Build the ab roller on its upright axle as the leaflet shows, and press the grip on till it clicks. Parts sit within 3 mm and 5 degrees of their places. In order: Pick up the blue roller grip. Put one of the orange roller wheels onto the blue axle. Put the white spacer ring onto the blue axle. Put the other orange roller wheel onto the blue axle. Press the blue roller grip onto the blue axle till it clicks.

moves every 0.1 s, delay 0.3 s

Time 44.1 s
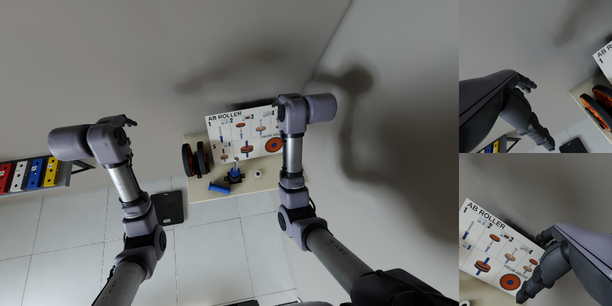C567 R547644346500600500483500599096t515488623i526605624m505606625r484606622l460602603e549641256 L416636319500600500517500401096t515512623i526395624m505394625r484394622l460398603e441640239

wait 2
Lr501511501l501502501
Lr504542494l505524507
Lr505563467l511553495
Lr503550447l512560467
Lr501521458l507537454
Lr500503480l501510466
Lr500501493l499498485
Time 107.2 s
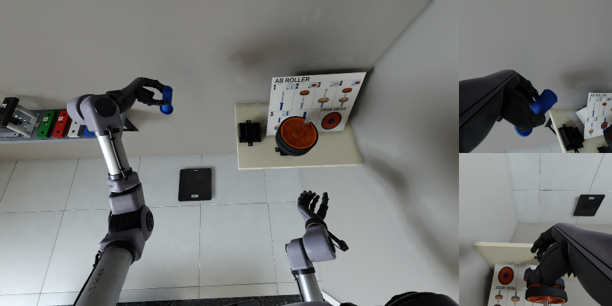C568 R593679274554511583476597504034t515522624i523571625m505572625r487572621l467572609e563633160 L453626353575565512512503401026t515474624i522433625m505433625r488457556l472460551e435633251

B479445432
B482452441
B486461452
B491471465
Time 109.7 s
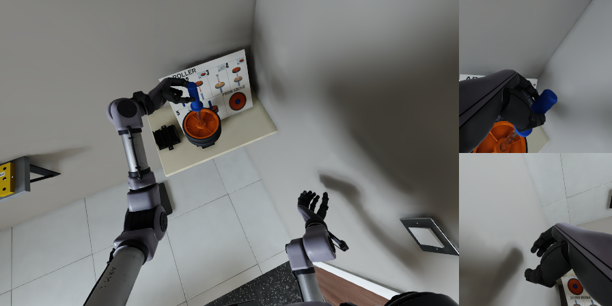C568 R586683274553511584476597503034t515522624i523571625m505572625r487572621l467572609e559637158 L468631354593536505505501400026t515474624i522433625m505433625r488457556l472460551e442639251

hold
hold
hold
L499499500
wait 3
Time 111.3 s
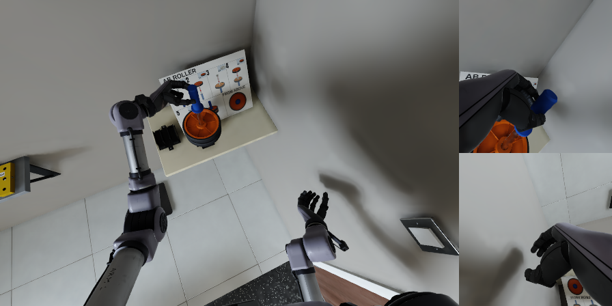C568 R586683274553511584476597503034t515522624i523571625m505572625r487572621l467572609e559637158 L467633354593535505505501400026t515474624i522433625m505433625r488457556l472460551e442639250

L500505500
L500504500
hold
hold
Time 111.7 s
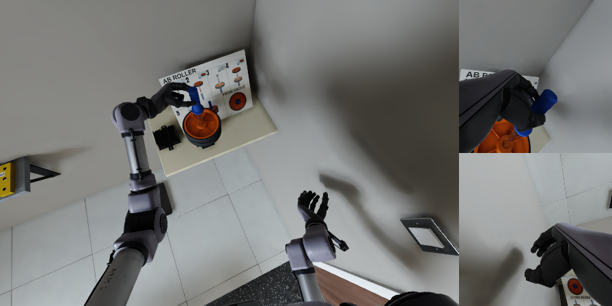C568 R586683274553511584476597503034t515522624i523571625m505572625r487572621l467572609e559637158 L467636354593536505505501400026t515474624i522433625m505433625r488457556l472460551e442640249

hold
L500504500t504470489i499515496m500515494
L500510500t505462483i499519493m500519491
L500519500t505462483i499520493
L500525500t505461483i499521493m500521491
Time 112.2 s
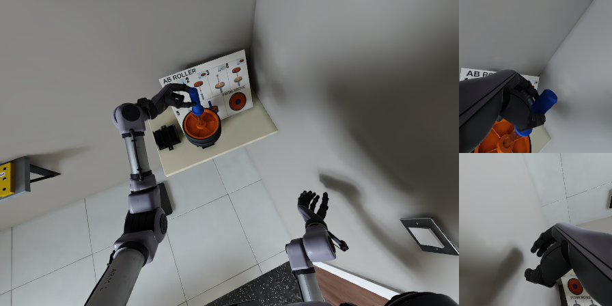C568 R586683274553511584476597503034t515522624i523571625m505572625r487572621l467572609e559637158 L467637354593536505505501400025t515473624i522433625m505433625r488457556l472460551e442640249

L500528500
L500529500
L500529500
L500526500
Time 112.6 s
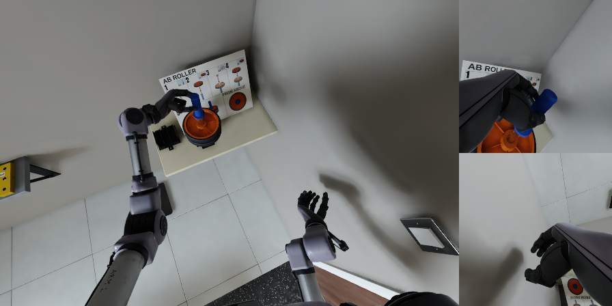C568 R586683274553511584476597503034t515522624i523571625m505572625r487572621l467572609e559637158 L467645354593535505505501400025t515473624i522433625m505433625r488457556l472460551e441641248

L500520500
L500515500
L500511500
L500509500
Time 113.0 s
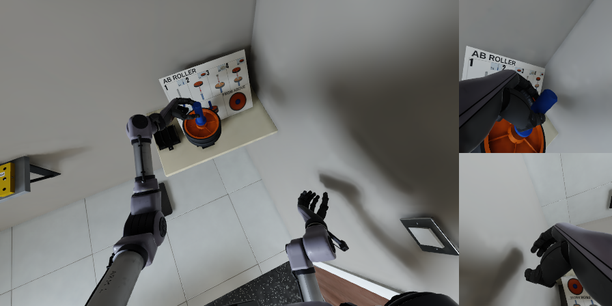C568 R586683274553511584476597503034t515522624i523571625m505572625r487572621l467572609e559637158 L468657354593535505505501400025t515473624i522433625m505434625r488457556l472460551e441641247

L500508500
L500510499
L500511498
L500512498
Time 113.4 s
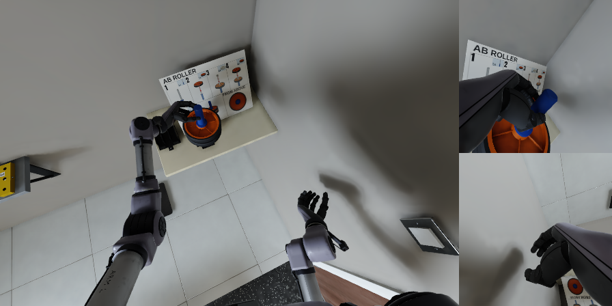C568 R586683274553511584476597503034t515522624i523571625m505572625r487572621l467572609e559637158 L467660354593535505505501400025t516473624i522433625m505434625r488457556l472460551e440641247

Lt503460481
hold
L501510496
hold
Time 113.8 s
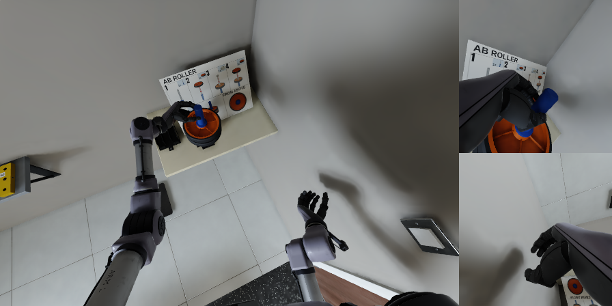C568 R586684274553510584476597503034t515522624i523571625m505572625r487572621l467572609e559637158 L467661355594535505505502400024t518473625i522434625m505435625r488457556l472460551e440641248

hold
L501507497
L501503497
L501500497
L501498497
L501498498
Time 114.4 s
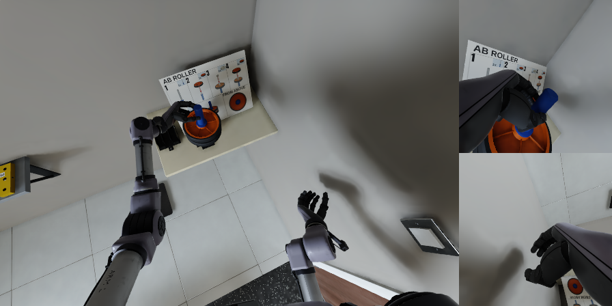C568 R586684274553510584476597503034t515522624i523571625m505572625r487572621l467572609e559637158 L467661354594535505505502400024t517473624i522433625m505434625r488457556l472460551e440641248

hold
hold
L500497501
L500495501
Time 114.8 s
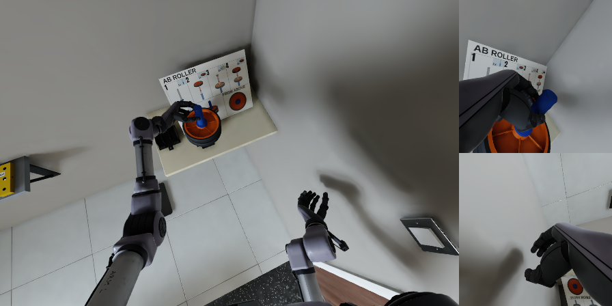C568 R586683274553511584476597503034t515522624i523571625m505572625r487572621l467572609e559637158 L467660354593536505505501400024t515473624i522433625m505434626r488457556l472460551e441641247

Lt507460482m500521490
hold
hold
hold
L500500501t506469488i499516495m500516493
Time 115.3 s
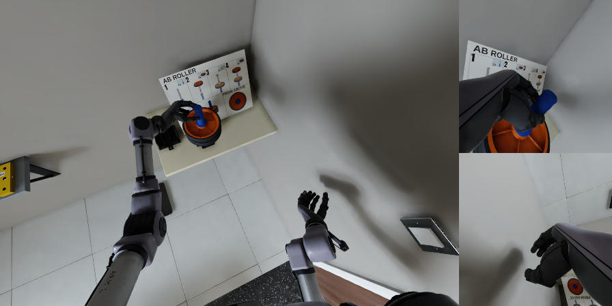C568 R586683274553511584476597503034t515522624i523571625m505572625r487572621l467572609e559637158 L468660354593536505505500400024t514473624i522433625m505434626r488457556l472460551e441641247

L500501501t502489497i500505499m500506498
L500501500t499500500i500499500m500499500
L498499500t500501500
L495497500i500499500
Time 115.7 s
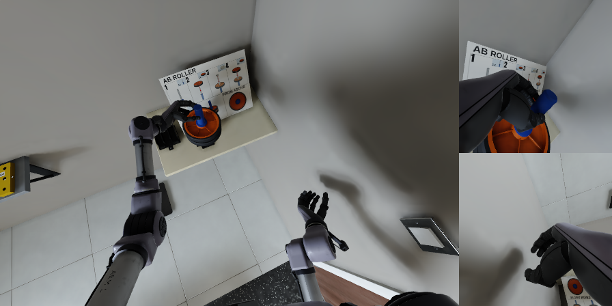C568 R586683274553511584476597503034t515522624i523571625m505572625r487572621l467572609e559637158 L468660354593536505505501400025t515473624i522433625m505434626r488457556l472460551e441641247

L490496500t501500500i500499500m500499500
L482494499t501502500i500497500m500497500
L475491497t501506500i501494500m500494500r500501503l500501502
L467491494t500508500i501491500m500492500r500502506l500501504
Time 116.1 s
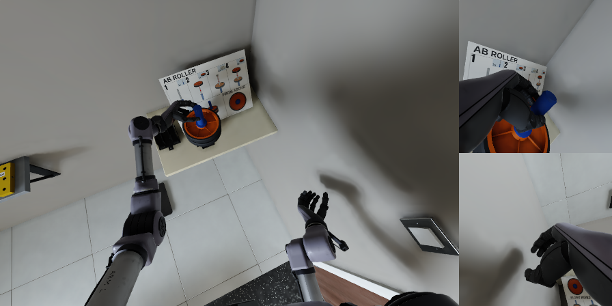C568 R586683274553511584476597503034t515522624i523571625m505572625r487572621l467572609e559637158 L467659354593535505505501400029t514476625i522432625m505432626r488457556l472460551e440641247

L462493490t500509500i501490500m500491500r500503507l500501504
L457496486t500505500i501494500m500494499r500501505l500501505
L458499483i500498500r500500504l500501504
L466500485i500501500l500501504
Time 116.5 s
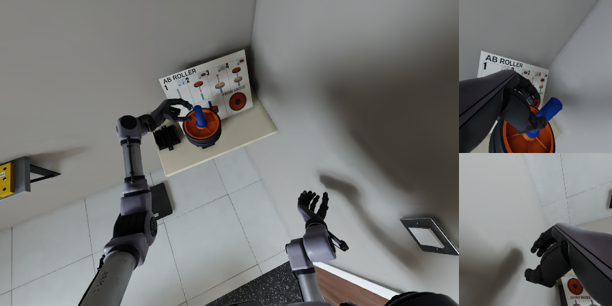C568 R587683274553511584476597503034t515522624i523571625m505572625r487572621l467572609e559637158 L457656353593536505505501400040t515481625i523425625m505426626r488459559l472461553e433640247

L478500489r500500502
L490499495
hold
L500500500
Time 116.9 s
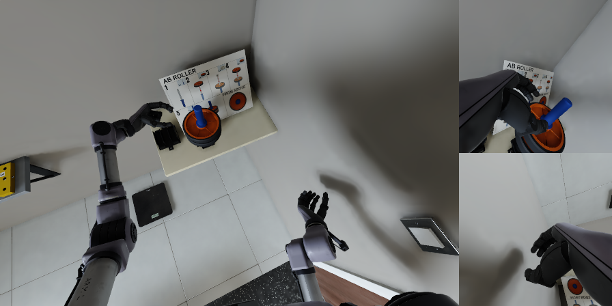C568 R586684274553511584476597503034t515522624i523571625m505572625r487572621l467572609e559637158 L439655346593536505505501400051t515486625i523420625m505420625r489460565l473462559e419640241

hold
hold
hold
hold
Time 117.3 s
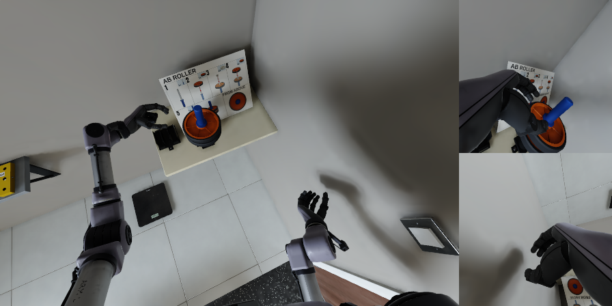C568 R586683274553511584476597503034t515522624i523571625m505572625r487572621l467572609e559637158 L437655345593536505505501400051t515486625i523421625m505420625r489460566l473462560e418640241

hold
hold
hold
hold
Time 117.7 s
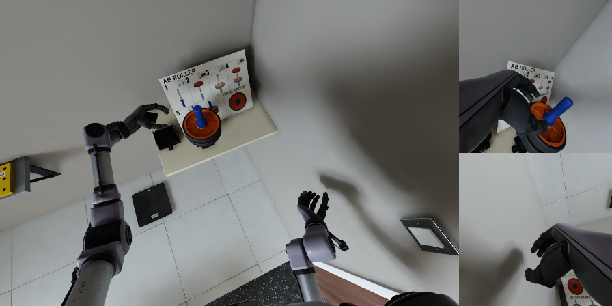C568 R586683274553511584476597503034t515522624i523571625m505572625r487572621l467572609e559637158 L437655345593536505505501400051t515486625i523421625m505420625r489460566l473462560e418640241

hold
hold
hold
hold
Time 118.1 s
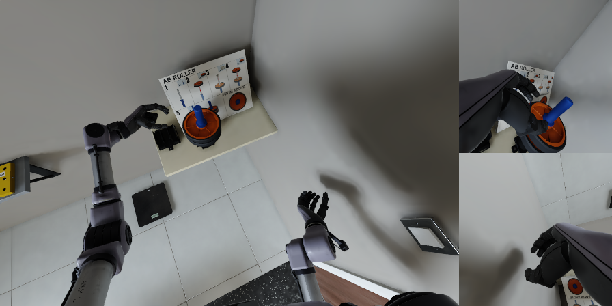C568 R586683274553511584476597503034t515522624i523571625m505572625r487572621l467572609e559637158 L437655345593536505505501400051t515486625i523421625m505420625r489460566l473462560e418640241

done
